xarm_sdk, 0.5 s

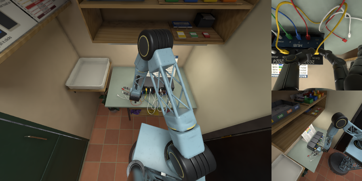R 571 388 111, 66 17 -73, -23 97 1, 10, tips 0 -18 175, 30 126 155, 0 15 177, -30 126 155. Base. Camera 8 224 1000, 53 16 -83, 28 -96 0
arm.set_servo_cartesian([571.0, 388.1, 110.6, 179.0, 42.8, -167.3])
arm.set_gripper_position(54)
arm.move_thumb(0.0, -17.6, 174.6)
arm.move_index(30.3, 126.0, 155.0)
arm.move_middle(0.0, 15.4, 177.5)
arm.move_ring(-30.3, 126.2, 155.3)
base.move(0.0, 0.0, 0.0)

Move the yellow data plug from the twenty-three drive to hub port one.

arm.set_servo_cartesian([558.1, 385.1, 111.7, 179.1, 42.8, -167.2])
arm.set_gripper_position(1)
arm.move_thumb(0.0, 11.2, 159.4)
arm.move_index(30.3, 126.1, 154.9)
arm.move_middle(0.0, -27.8, 150.6)
arm.move_ring(-30.3, 126.4, 155.5)
base.move(-0.2, 0.0, 0.0)
